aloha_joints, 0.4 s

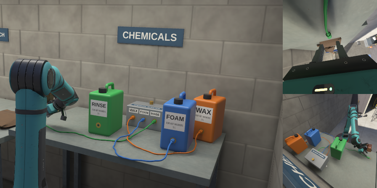R joints -42 1 112 58 54 -93, 446 556 66, -19 75 -63, -97 -25 0, 40. Camera -329 -780 520, 76 62 -20, 64 -77 6
[-0.736, 0.013, 1.963, 1.004, 0.950, -1.620, 0.36]

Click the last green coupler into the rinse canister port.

[-0.739, 0.028, 1.959, 1.020, 0.957, -1.645, 0.36]
